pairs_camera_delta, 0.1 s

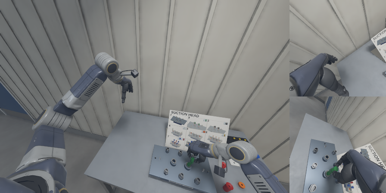R 262 335 522, 0 85 53, -67 -39 63, 4, tips 16 33 124, 16 60 125, 7 45 62, -10 43 56, -22 42 51. L -101 -6 570, 0 84 53, -25 52 -82, 96, tips 15 12 123, 21 -106 124, 4 -106 125, -13 -107 122, -28 -104 102. Base. Camera 767, 0 -84 -54

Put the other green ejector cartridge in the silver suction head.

R: position x=-43 y=+4 z=+25 rotation rx=+0.5 ry=+1.3 rz=+0.8 grip=-4 thumb thumb_x=+2 thumb_y=+18 thumb_z=-6 index index_x=+3 index_y=-19 index_z=-7 middle middle_x=+0 middle_y=+0 middle_z=+0 ring ring_x=+0 ring_y=-1 ring_z=+0 little little_x=+0 little_y=+0 little_z=+0 | L: position x=+0 y=+0 z=+0 | base forward=+0 left=+0 turn_left=+0.0
